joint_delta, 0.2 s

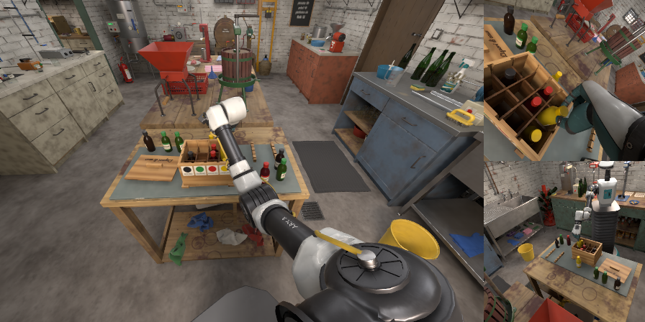R joints 49 13 77 3 -88 10, 639 -355 203, 0 0 -100, 96 -28 0, 9, tips 15 30 124, 16 63 125, 7 45 62, -10 43 56, -22 42 51. Torso joints 355. Base. Head -35 40. Camera 78 -52 663, 60 -43 -67, -57 -82 2

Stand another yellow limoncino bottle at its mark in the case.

R466497486498548506491t502517495i502484494m500500500r500500500l501499501 B500500500
